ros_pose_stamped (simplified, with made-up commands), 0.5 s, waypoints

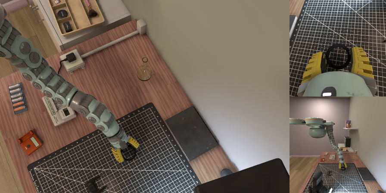R 557 -411 902, 28 -61 -74, -90 -43 1, 58. Camera 507 -674 2144, 15 36 -92, 95 -32 3
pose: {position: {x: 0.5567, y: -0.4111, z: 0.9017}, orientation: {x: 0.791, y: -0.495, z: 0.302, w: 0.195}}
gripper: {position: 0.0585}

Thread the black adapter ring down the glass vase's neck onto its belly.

pose: {position: {x: 0.5699, y: -0.3883, z: 0.9564}, orientation: {x: 0.799, y: -0.481, z: 0.307, w: 0.190}}
gripper: {position: 0.0563}
